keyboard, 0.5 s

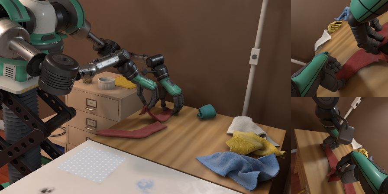R 34 425 1134, 7 100 0, 99 -7 11, 0, tips 16 44 122, 21 58 125, 4 55 124, -12 53 121, -28 54 109. L 134 476 1220, -1 100 1, -80 -1 60, 29, tips 14 -25 124, 21 -69 125, 4 -69 125, -12 -70 122, -28 -72 109. Base. Camera 670, 2 33 94, 100 -7 0

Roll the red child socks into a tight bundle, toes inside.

L> x23 thumb 2 -17 -4 index -1 10 -2 middle 1 4 -1 ring 0 6 0 little 0 6 0
